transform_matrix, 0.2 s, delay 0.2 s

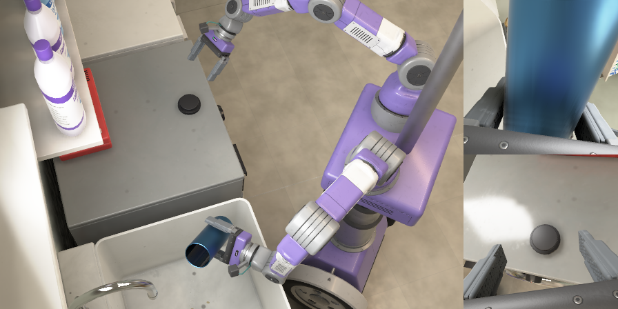R 644 -1 1016, 29 60 -75, 90 -43 0, 94. L 376 481 962, 99 -4 -11, 6 -63 78, 76. Camera 58 1038 2525, 21 -45 -87, -90 -44 2
right matrix: 0.322 0.901 0.291 0.644 0.674 -0.434 0.597 -0.001 0.664 0.004 -0.747 1.016; gripper: 0.094
left matrix: 0.101 0.055 0.993 0.376 0.777 -0.627 -0.044 0.481 0.621 0.777 -0.107 0.962; gripper: 0.076

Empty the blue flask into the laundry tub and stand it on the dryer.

right matrix: 0.323 0.901 0.290 0.644 0.674 -0.434 0.598 -0.001 0.664 0.002 -0.748 1.016
left matrix: 0.121 0.006 0.993 0.408 0.571 -0.819 -0.065 0.459 0.812 0.574 -0.102 0.963; gripper: 0.066
